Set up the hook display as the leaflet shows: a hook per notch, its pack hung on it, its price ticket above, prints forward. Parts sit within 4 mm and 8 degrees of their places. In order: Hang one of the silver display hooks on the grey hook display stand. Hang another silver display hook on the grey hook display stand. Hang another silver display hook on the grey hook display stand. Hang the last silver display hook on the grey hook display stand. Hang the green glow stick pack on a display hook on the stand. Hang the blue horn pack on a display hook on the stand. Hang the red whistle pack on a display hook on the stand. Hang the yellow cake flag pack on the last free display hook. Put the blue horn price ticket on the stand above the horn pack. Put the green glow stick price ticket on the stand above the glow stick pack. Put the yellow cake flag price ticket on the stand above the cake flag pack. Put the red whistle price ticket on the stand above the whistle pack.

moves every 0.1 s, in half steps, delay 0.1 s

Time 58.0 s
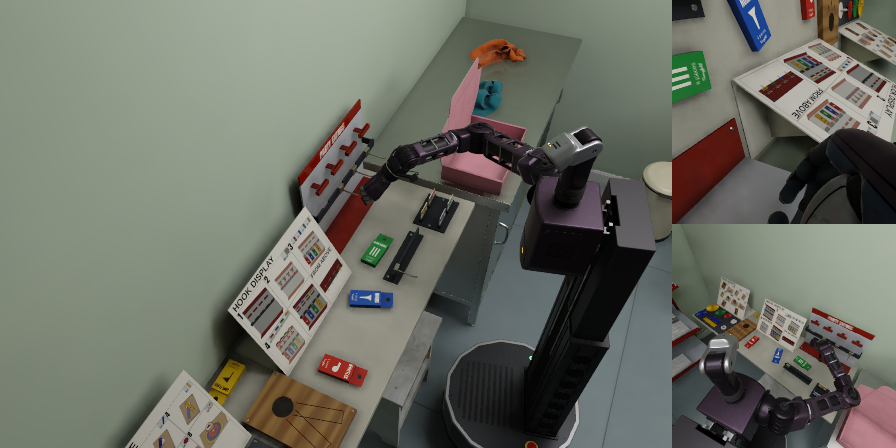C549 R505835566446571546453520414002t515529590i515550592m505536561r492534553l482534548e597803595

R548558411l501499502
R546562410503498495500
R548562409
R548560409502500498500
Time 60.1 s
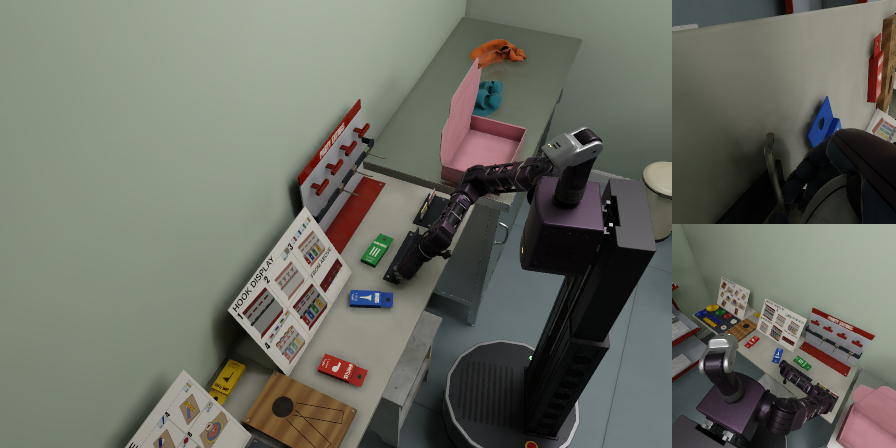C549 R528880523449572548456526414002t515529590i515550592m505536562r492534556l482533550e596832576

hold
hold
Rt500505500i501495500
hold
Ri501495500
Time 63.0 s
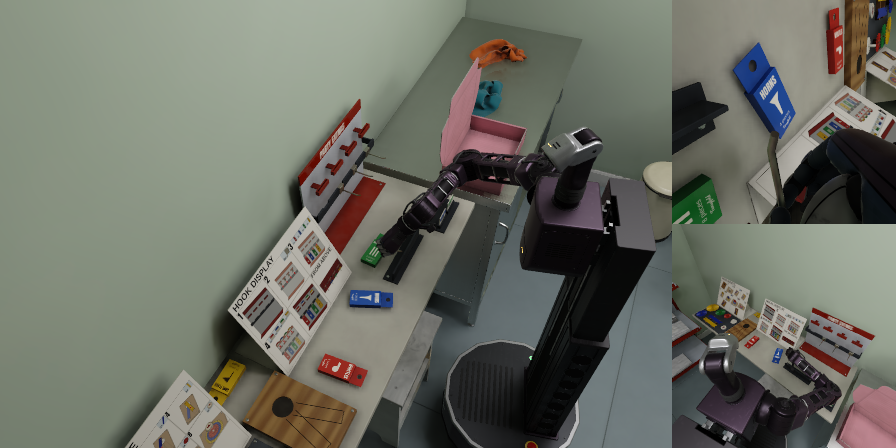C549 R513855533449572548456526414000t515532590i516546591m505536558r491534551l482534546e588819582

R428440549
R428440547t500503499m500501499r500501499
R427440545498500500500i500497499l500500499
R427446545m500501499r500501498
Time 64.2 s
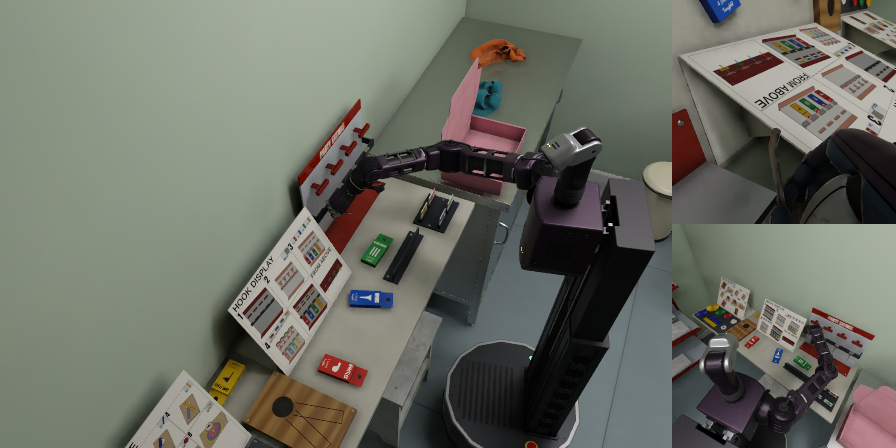C549 R477835555449572547456525414000t515532590i516546592m505537555r491535549l482534545e571801573

Rm500500501r500500501l500500501
hold
R498500500500498502500
R489498504496496503500
R483498507494494503500
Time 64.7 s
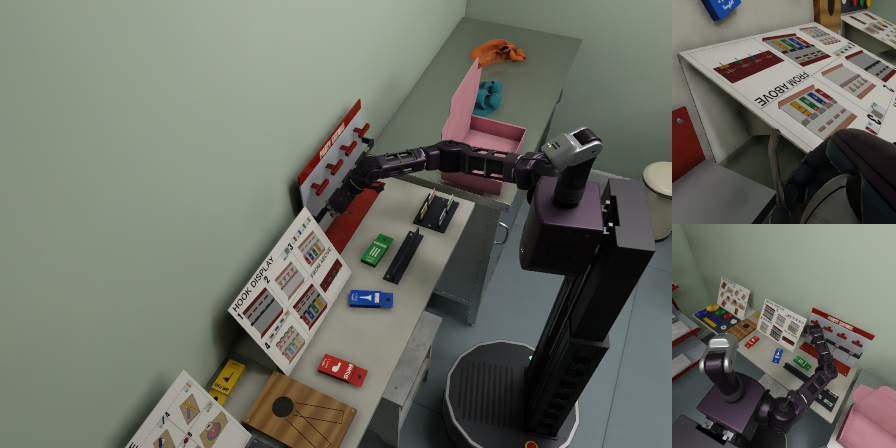C549 R476835556448572547456525413000t515532590i516546592m505537556r492535550l482534545e571801573

R483498507494496503500
R489500504
R492504502
R496510501
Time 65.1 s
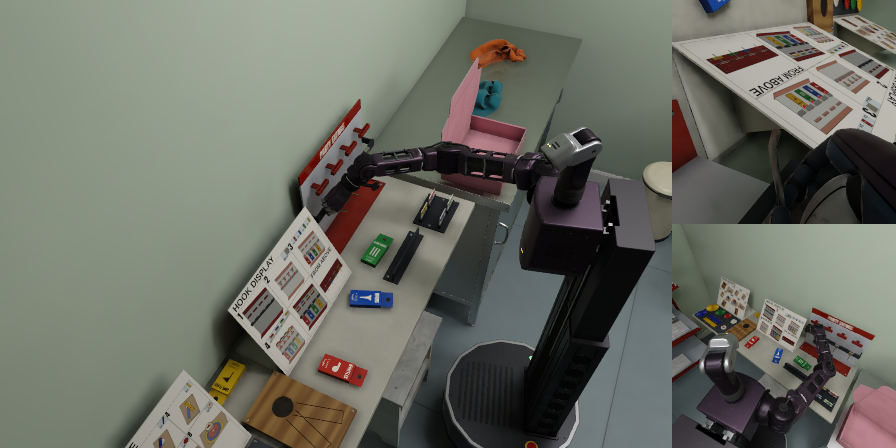C549 R473835557446573543458521412000t515532590i516546592m505537556r492535550l482534545e569801571

R500514498
R502516498
R502518498
R502514498
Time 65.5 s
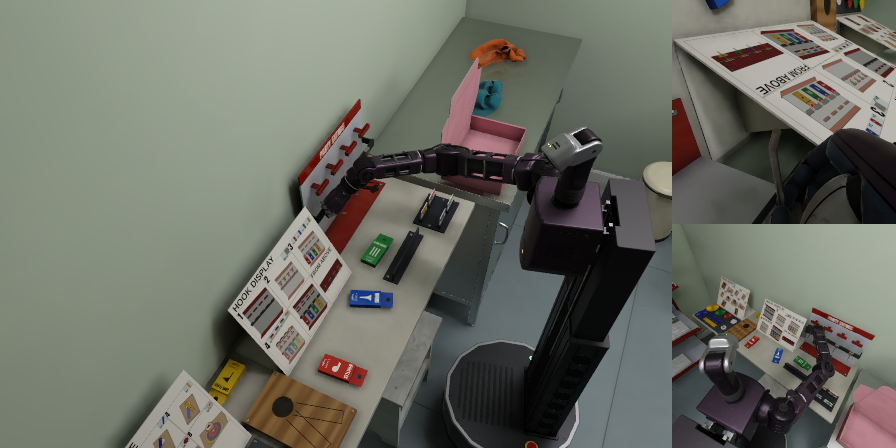C549 R472838558446573543458521412000t515532590i516546592m505537556r492535550l482534545e569802570

R504508497
hold
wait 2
Rt500501500i500499499
Rt501500500i500499500
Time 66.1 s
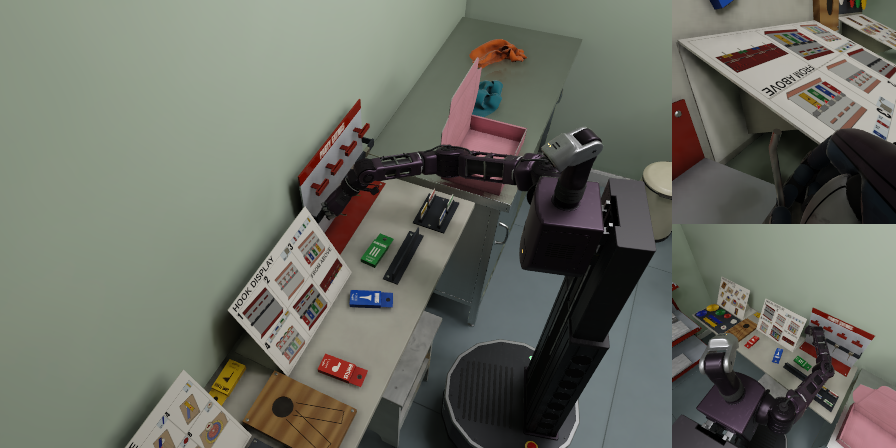C549 R472840557446573543458521412000t515532590i516546592m505537556r492535550l482534545e569803570

Rt500498500i500502500
Rt500497500i500503500
hold
Rt500499500
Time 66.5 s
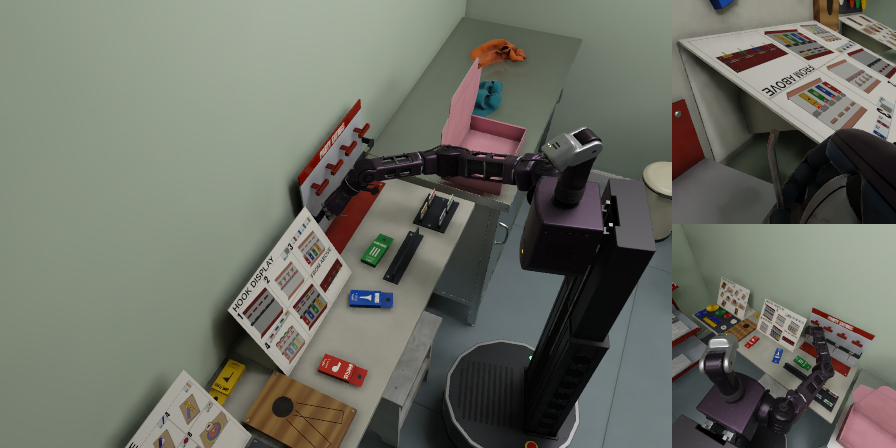C549 R472840557446573543458521412000t515530590i516548592m505537556r492535550l482534545e569803570

hold
Rt500501500
R507490495
R516474487
R534466475i500501500m500500501r500500501l500500501e521488533
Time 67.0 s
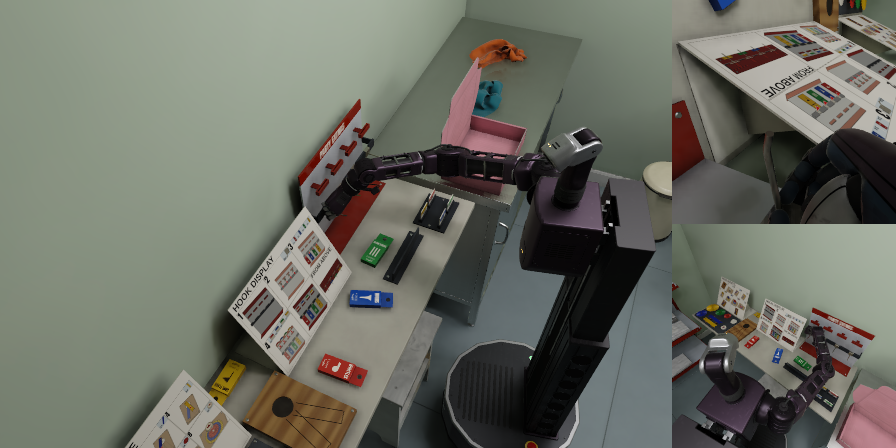C549 R473839557446573543458521412001t515530590i515549592m505537556r492535550l482534545e569803570

R557472467t500499500m500499504r500499503l500499502
R574484461r500498503l501499502
R580492460m500500504r500499503l501499502
R570498464l501499502
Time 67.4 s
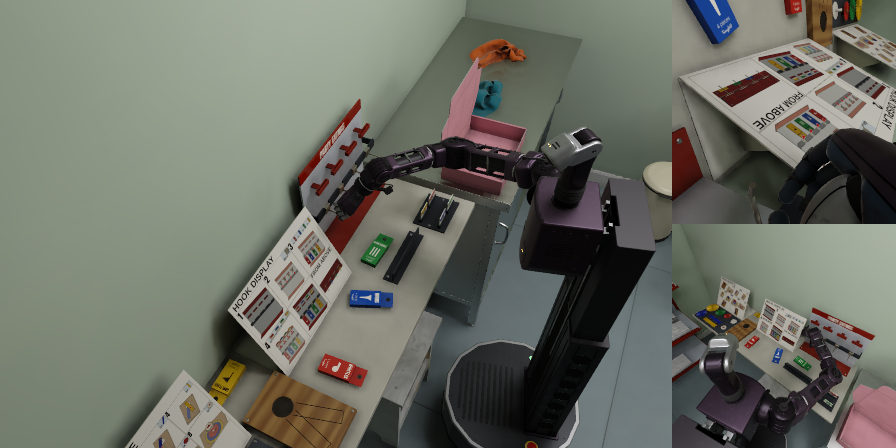C549 R485834551446572543458521412002t515529590i515550592m505536560r492534553l482533547e575802578

R553498471m500500502r500500502
R533500481l500500501
hold
Rl500501501
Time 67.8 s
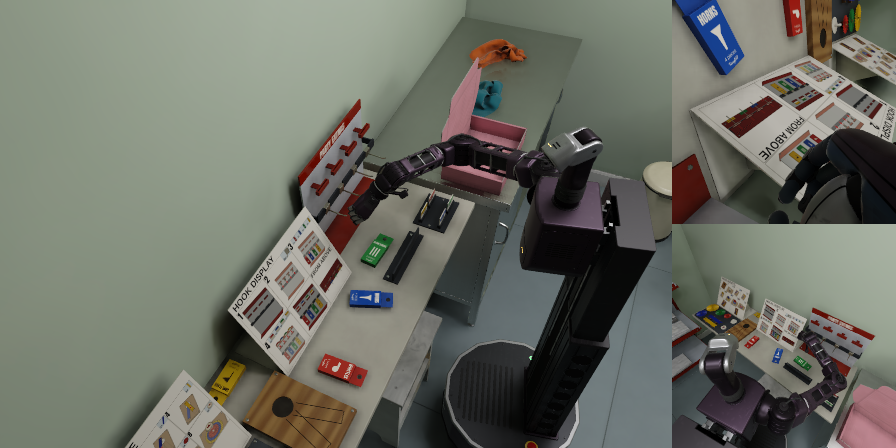C549 R494833546446572543458521412002t515529590i515550592m505536562r492534555l482532549e581804583

hold
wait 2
Rt500497504i499504505m500500504
Rt500486512i499516512m499502518
Rt500473514i502530512m499519535
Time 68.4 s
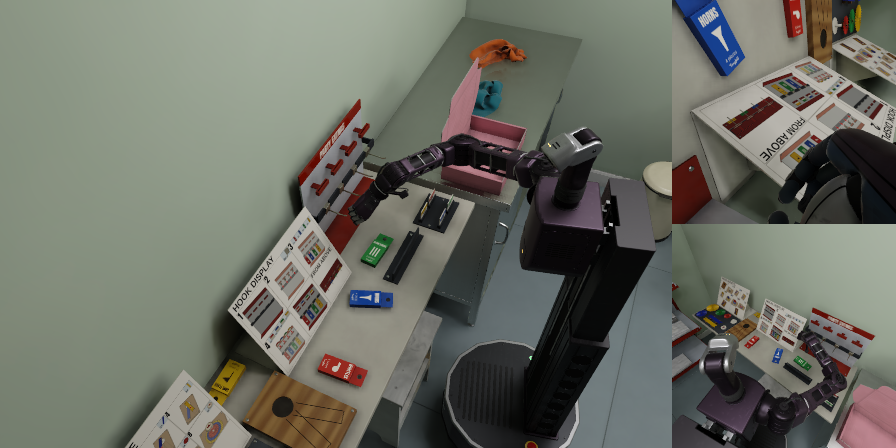C549 R494834546446573543458521412003t515528591i515551593m505536563r492534555l482533550e581804583

Rt500467509i502530507m500547537
Rt499476502i505522500m501545523
Rt498487499m501532508
Rt498494498m501515500
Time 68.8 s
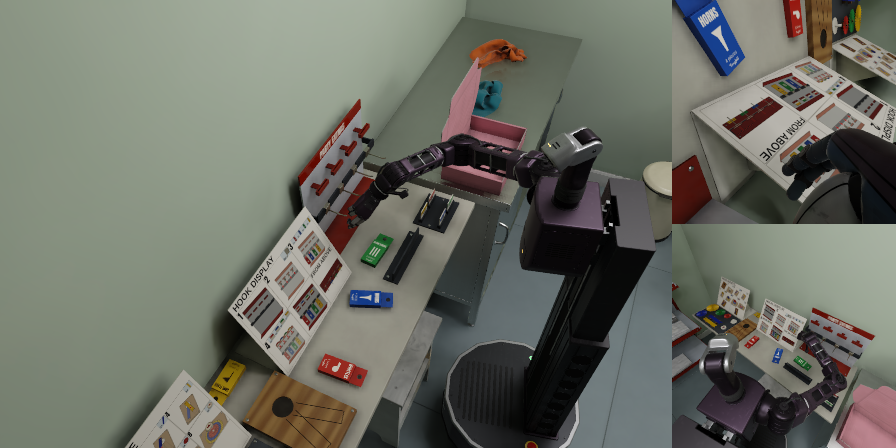C549 R494834546446573543458521412072t515495605i517586605m505574605r492534555l482533550e581804583

hold
Ri501503499m500504499
hold
R504498497496506501500t500507501i500496500m500495500
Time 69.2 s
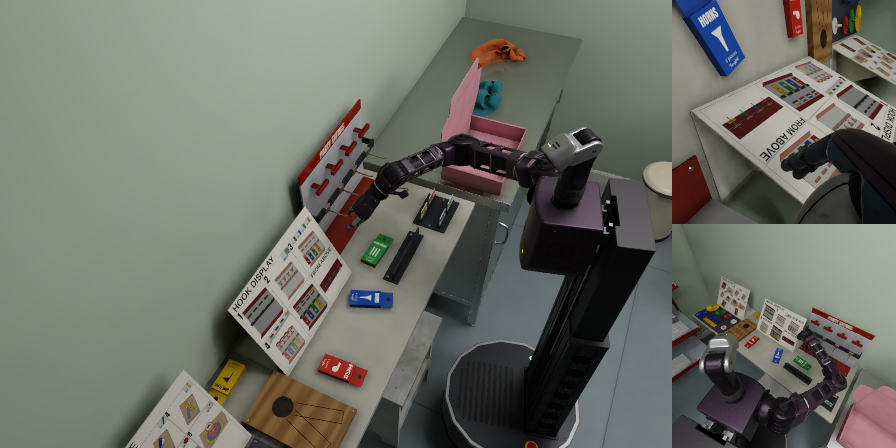C549 R494834546446573543458521412081t513490603i519586605m506589605r492534555l482533550e581804583

R506500497489514498500i500495500
R508502498479526498500t500506501i500497500m500495500
R510502498471536496500m500496500
R512500500465542497500
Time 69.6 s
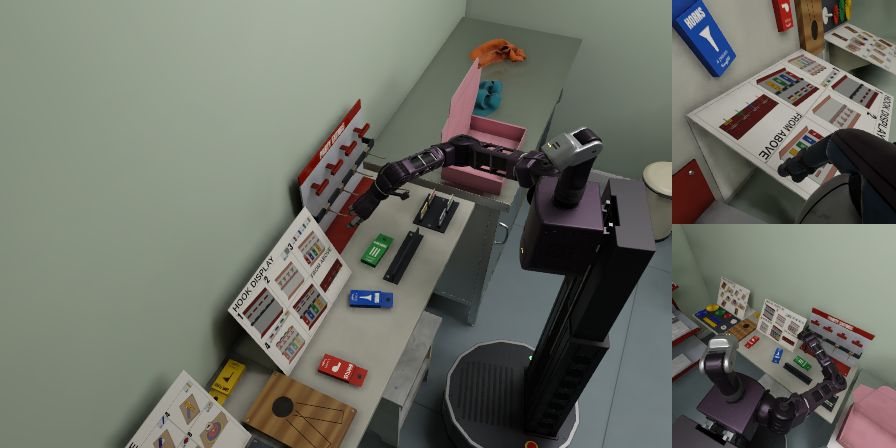C549 R495834546451576542450515415073t513496604i519580607m505584605r492534555l482533550e581805583

R514500499462544495500i501505498m500499500
R514500499462544495500i501504498
R514502499462544495500i500502498
R516502501463544497500i500498499
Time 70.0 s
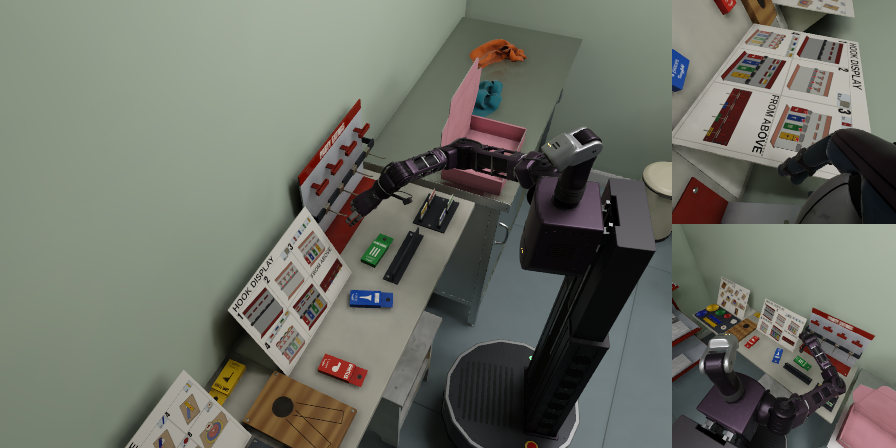C549 R498835546466588533426497433072t513497604i520580607m505582605r492534555l482533550e584809584

R516498501465544497500i500499499
R519498502464546495500i500502499
R518502500462546495500e515514505
R518506500462544495500e517518505
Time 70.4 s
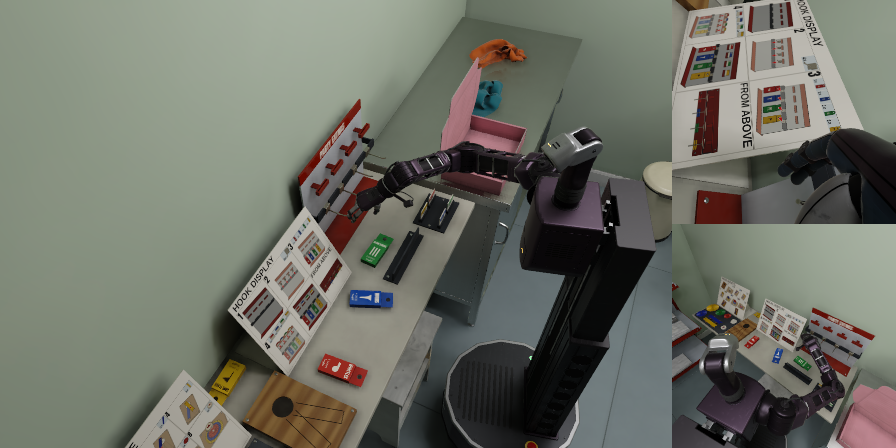C549 R502835546477596517408485463072t513497604i520580606m505582605r492534555l482533550e586814584

R519512502462544495500e518524500
R520522500462544495500
R518534500462546495500
R516548501462544495500
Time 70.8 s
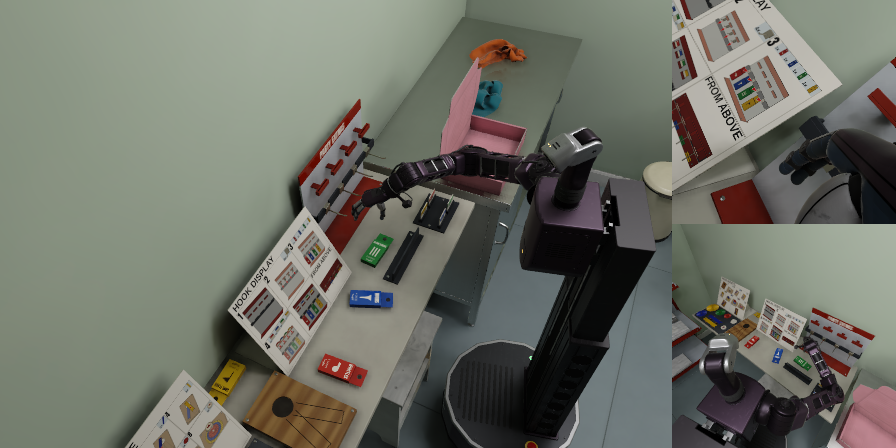C549 R506838547483599497401483498072t513497604i520582605m505582605r492534555l482533550e590818584

R517562503462544495500
R517570503465544497500
R515576501467542496500
R512576498473534497500
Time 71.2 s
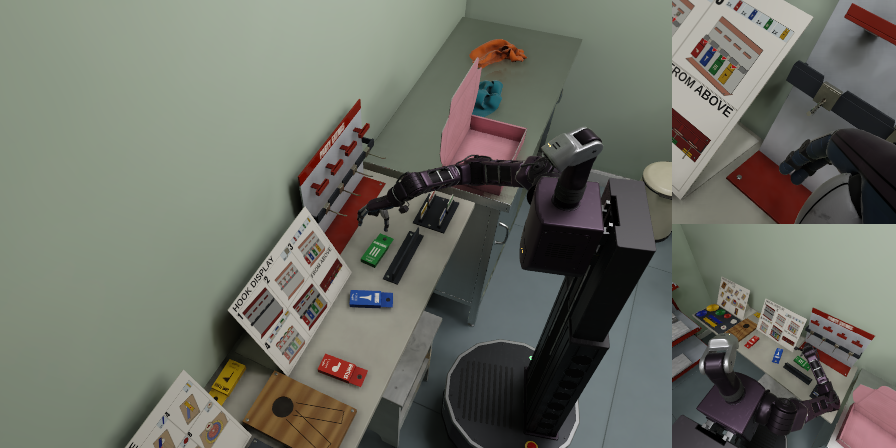C549 R509850547482595476406491533072t513497604i520582605m505582605r492534555l482533550e597828581

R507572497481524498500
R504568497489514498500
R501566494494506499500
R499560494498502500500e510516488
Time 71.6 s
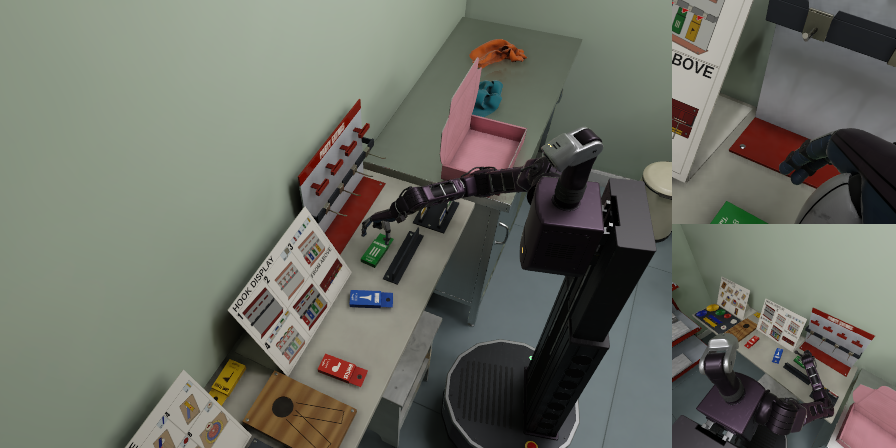C549 R510865547478591465414499551072t513497604i520582605m505582605r492534555l482533550e602836577

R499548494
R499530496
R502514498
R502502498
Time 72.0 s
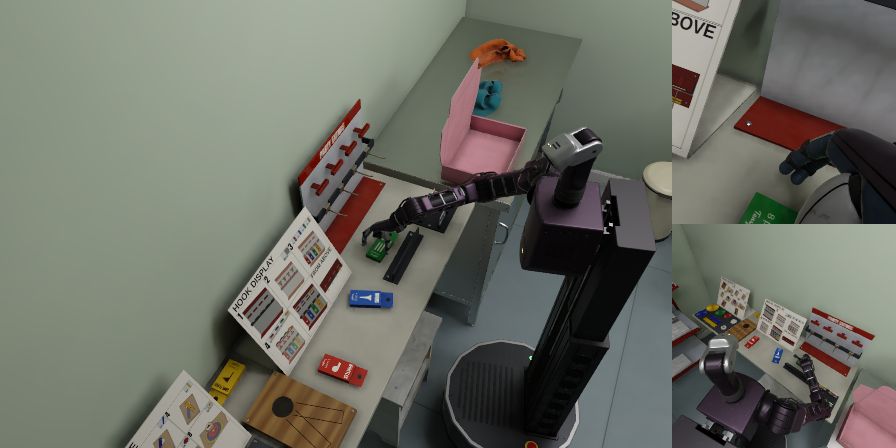C549 R510875546478591464415500552072t513497604i520582605m505582605r492534555l482533550e603839574

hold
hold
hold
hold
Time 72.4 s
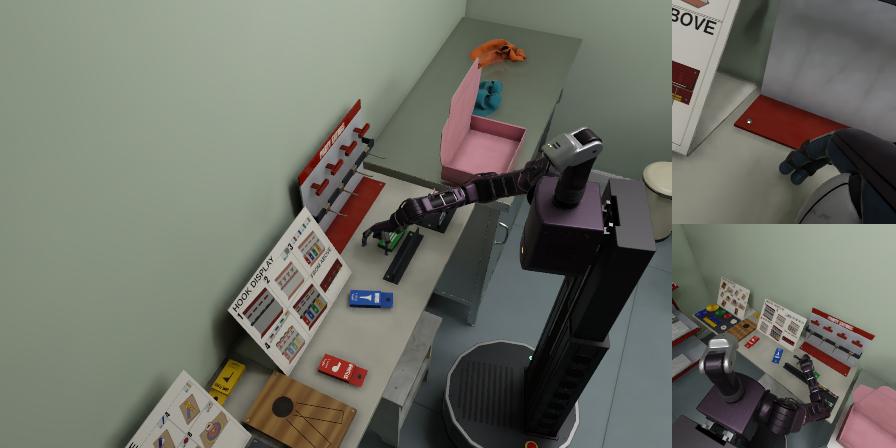C549 R510876546478591464415500552072t513497604i520582605m505582605r492534555l482533550e603839574

R505482503502500500500
R512468512504500497500
R528470531509500494500
R544484548513500491500
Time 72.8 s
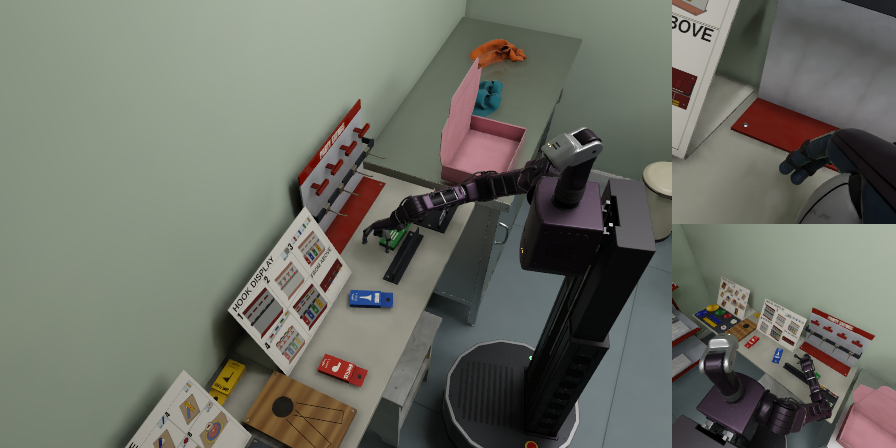C549 R511873547479591465415500552072t513497604i520582605m505582605r492534555l482533550e604838576

R557494560515500491500
R561500563517500491500
R556504558517500491500
R546512546513500491500
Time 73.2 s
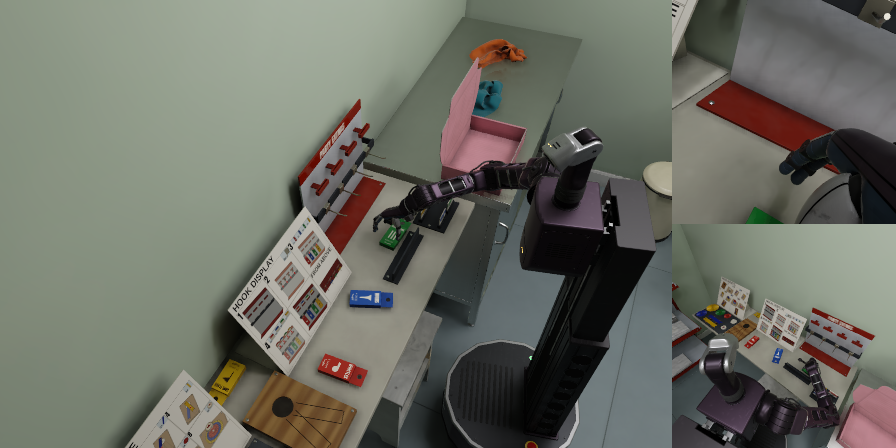C549 R522871559484595475415499552072t513497604i520582605m505582605r492534555l482533550e612834584

R528520529507500495500
R512524512503500495500
R503516504502500498500
hold
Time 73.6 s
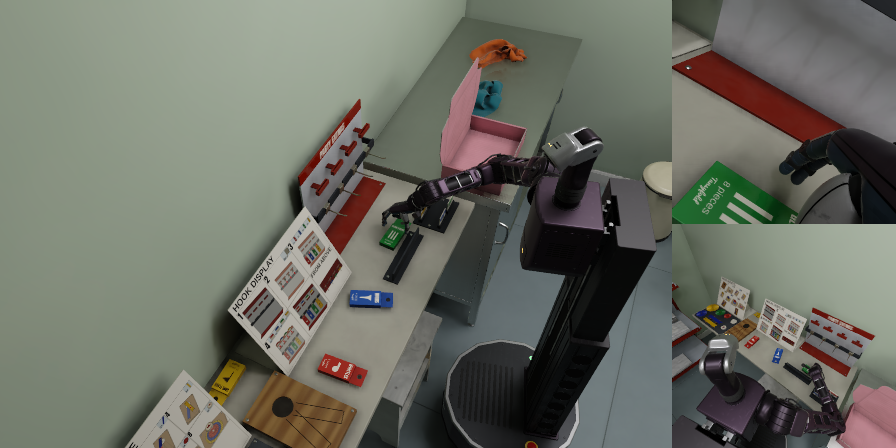C549 R529875567488597481415500552072t513497604i520582605m505582605r492534555l482533550e617832588

hold
R502500498
hold
R502506498
R500518500e500500500
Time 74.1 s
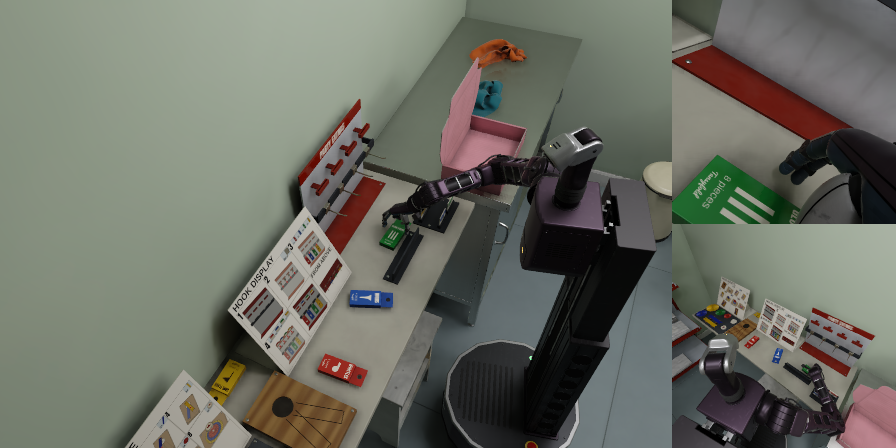C549 R529876567488597481415500552072t513497604i520582605m505582605r492534555l482533550e618832587

R500528500500502500500
R500528502
R502522500
hold
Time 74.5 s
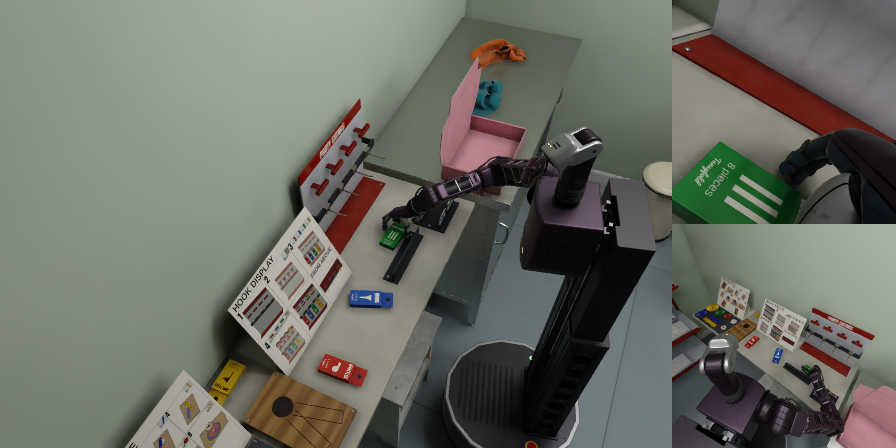C549 R529881567488597481415500553072t513497604i520582605m505582605r492534555l482533550e618833587

hold
hold
Rt500506500i500495500m500495500
hold
Rt500506500i500495500m500495500
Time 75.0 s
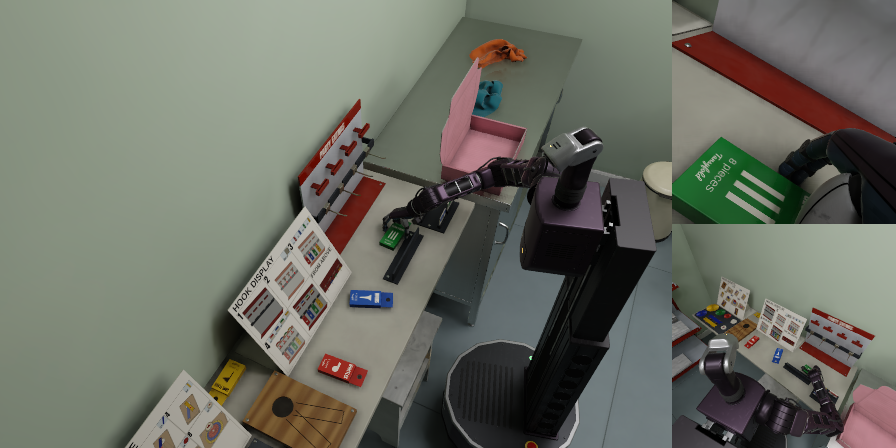C549 R529882567488597481415500553067t513500604i520579605m505580605r492534555l482533550e618833586

Rt500506500i500495500m500495500
R500500498t499506500i500494500m500495500
Rt499506500i500495500m500495500
Rt500506500i500495500m500495500
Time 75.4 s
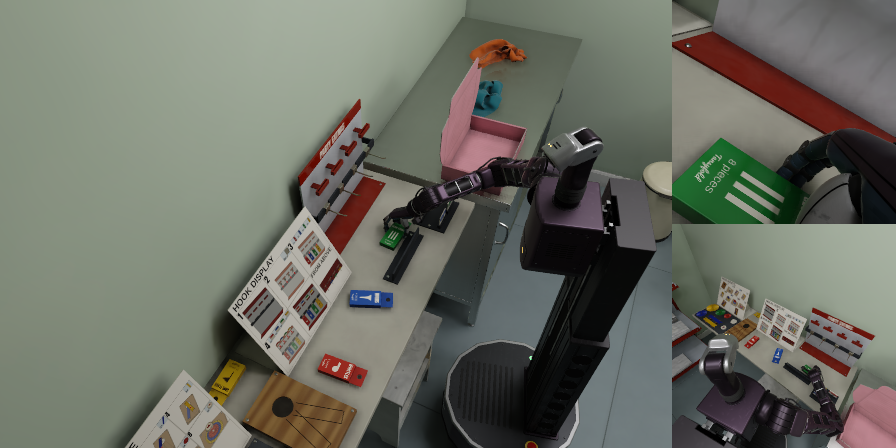C549 R529882567488597481415500553055t513505604i520573605m505573605r492534555l482533550e618833586

Rt500501500i501500500m500495500
Rt500503500i500498500m500499500
Rt500510500i500496500m500497500r500500499l500500499
Rt501516499i499493500m500495499r500500497l500500498
Rt501517499i499492500m500493499
Rt501517499i499491500m500492499l501500498
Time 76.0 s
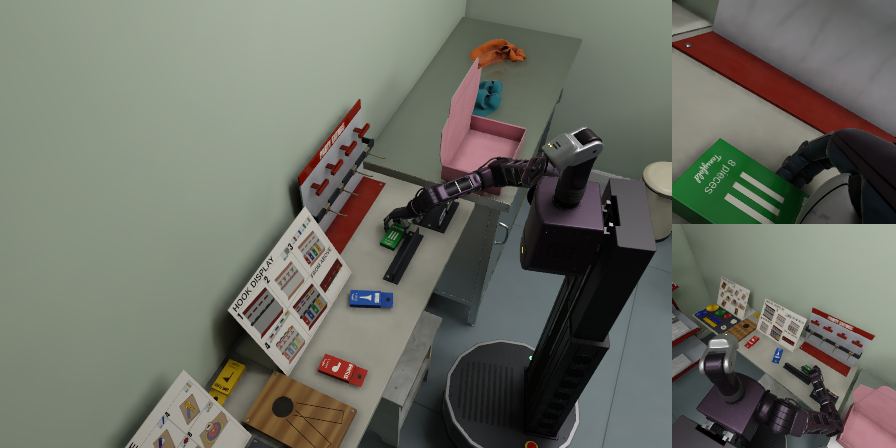C549 R529882567488597481415500553052t513507604i520571605m505572605r492534554l482533549e618833586

Rr500500498l501500498
Rr500500498
Rr500500498l500500498
hold
Rr500500498l500500498
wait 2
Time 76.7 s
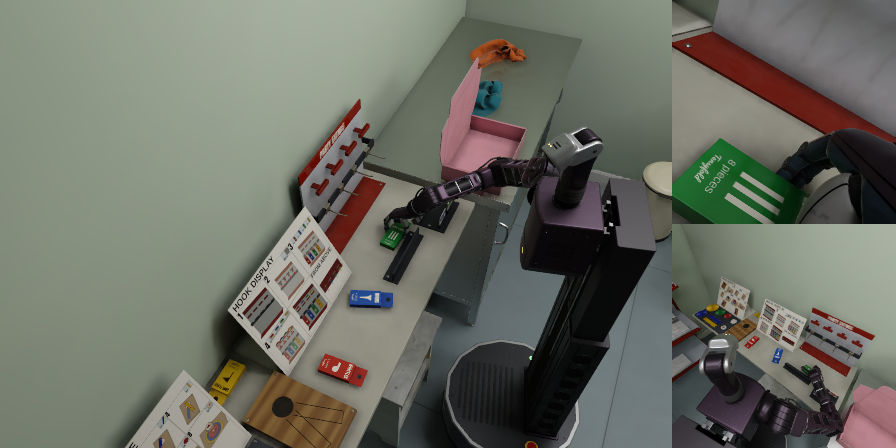C549 R529882567488597481415500553051t513508605i520571606m506571605r492533549l482533545e618833586

R498500498r500501499l500501499
hold
hold
hold
R500480498502500502500t501517498r500501499l500501499
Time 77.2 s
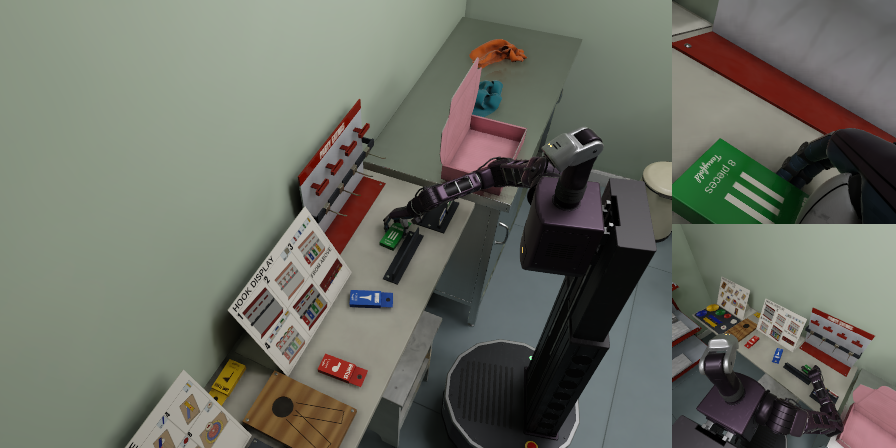C549 R529882567488597481415500553051t513507605i520571606m506571605r492534548l482534544e618833586

R500458498504498501500
R500436498511492502500
R502426498519486504500
R502426498530476508500r499501499
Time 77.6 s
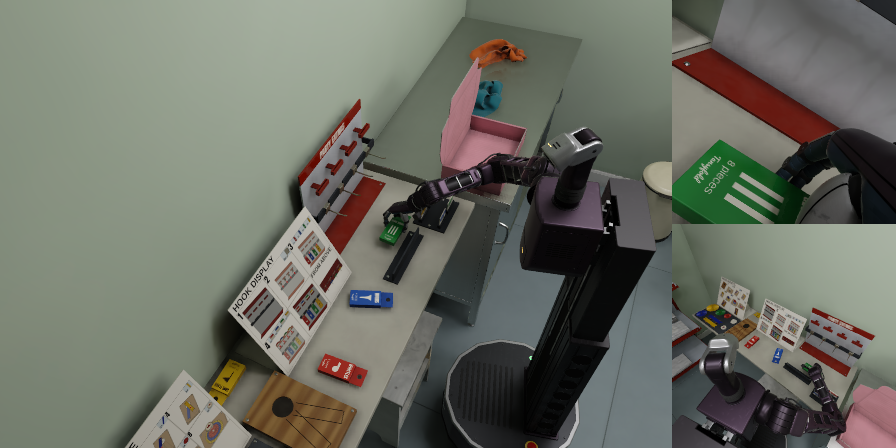C549 R528873568487598486413496550051t513508605i520571606m506571605r492535547l482535543e617831588

R502432502541470510500
R503446506547464513500
R503462507549462513500
R504474511549462513500
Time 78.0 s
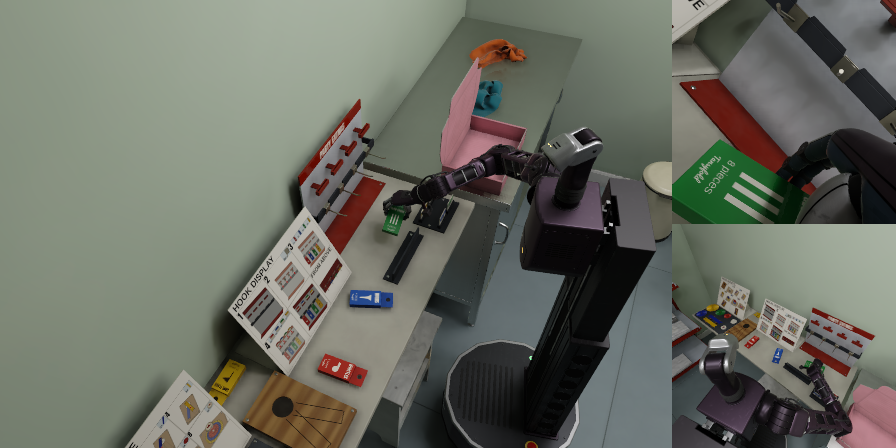C549 R529860570480597511406477525051t513508605i520571606m506571605r491536547l482535543e618825592

R504480511547464513500
R504484511547462513500
R505486513549462513500
R505488515549464513500
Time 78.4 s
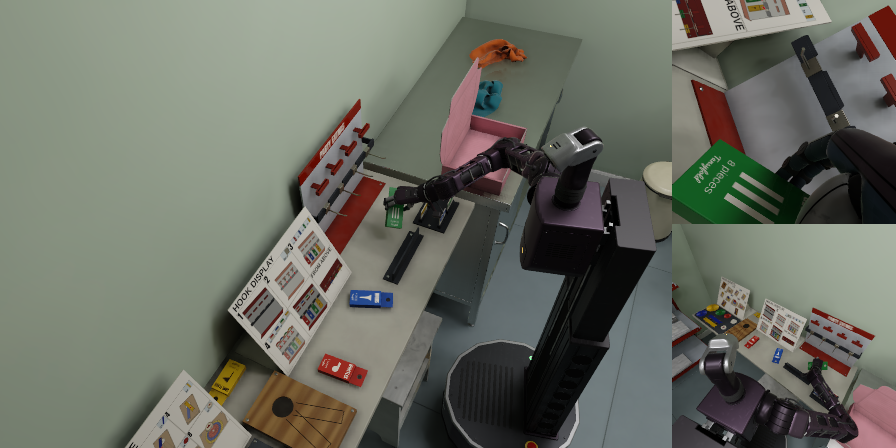C549 R529855573464586536407466489051t513508605i520571606m506571605r491536547l482535543e623821596

R505486513547464513500e526470517
R505488513547462513500e526468517
R503486516547462513500
R505488517549462513500
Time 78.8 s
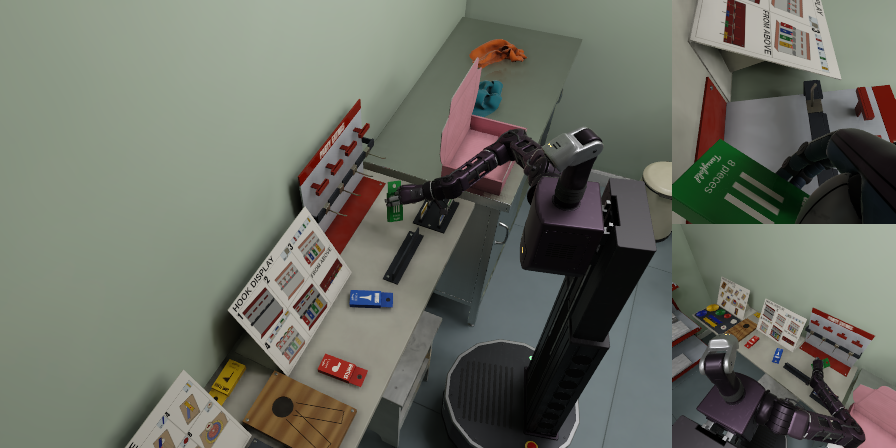C549 R529852577445566551418468453051t513508605i520571606m506571605r491536547l482535543e628815599

R505488517549464513500
R501488518549464513500
R496488521547464513500
R488494525543466512500
